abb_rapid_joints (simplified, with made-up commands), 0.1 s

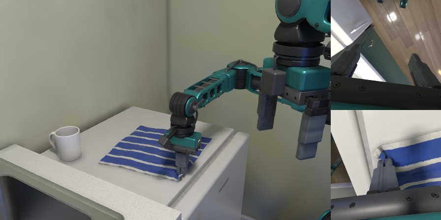R joints 99 74 -103 109 -89 86 -13, 406 -364 22, 0 -1 -100, 74 -67 1, 2. L joints 132 9 -91 85 -49 98 -101, 346 -30 289, 0 0 -100, 0 100 0, 94. Torso joints 122. Camera 650 329 511, -25 -89 -38, -96 28 -1
T_ROB_R: MoveAbsJ [99.2,73.8,-102.6,108.7,-89.2,85.8,-13.0], v10, fine, tool0;
T_ROB_R: g_MoveTo 2.2;
T_ROB_L: MoveAbsJ [131.9,8.7,-91.1,85.1,-48.9,98.2,-100.9], v10, fine, tool0;
T_ROB_L: g_MoveTo 94.0;
Set_torso [122.2];

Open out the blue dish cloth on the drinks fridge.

T_ROB_R: MoveAbsJ [98.7,72.8,-102.0,112.6,-89.1,85.9,-8.1], v200, fine, tool0;
T_ROB_R: g_MoveTo 0.0;
